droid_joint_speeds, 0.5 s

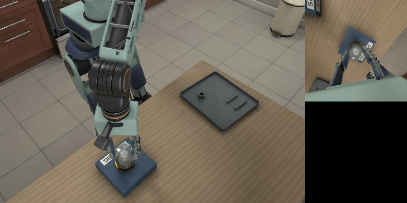R joints 7 55 -44 80 40 62 169, 520 -323 98, 0 0 -100, -74 -68 0, 51. Torso joints 418. Base. Camera 842 -527 729, -47 46 -75, 71 71 -1

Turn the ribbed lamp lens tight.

[0.03, -0.02, 0.05, 0.00, -0.05, -0.02, -0.22, 0.52, 0.000, 0.000, 0.000, 0.000]
